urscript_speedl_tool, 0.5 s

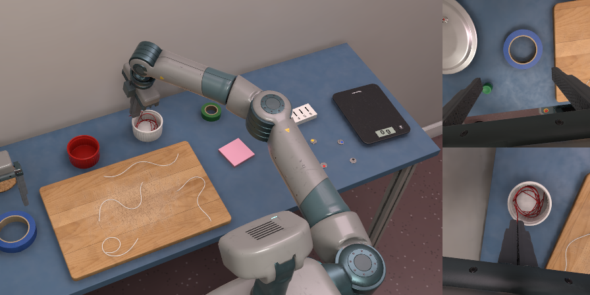R -152 1368 1243, -16 97 19, 50 24 -83, 1. L -442 1293 847, 0 100 0, 90 0 44, 128. Camera 1463, 5 77 63, 100 -7 0

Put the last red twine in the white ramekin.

speedl(in_tool([0.047, 0.057, 0.094, -0.07, 0.01, 0.00]), a=5) # right
rq_move(250) # right
speedl(in_tool([0.000, 0.000, 0.000, 0.00, 0.00, 0.00]), a=5) # left
rq_move(0) # left
